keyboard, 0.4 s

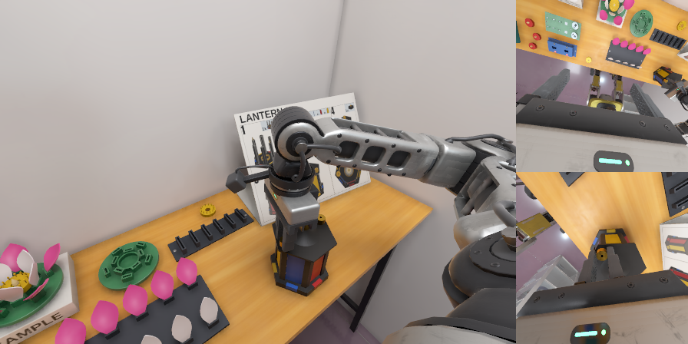R 49 347 303, -1 100 -1, -31 0 95, 19. L -336 12 103, 0 100 0, 78 0 63, 110. Base. Camera 482, 0 55 83, 100 0 0

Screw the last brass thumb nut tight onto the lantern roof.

R> s1 q5 z8
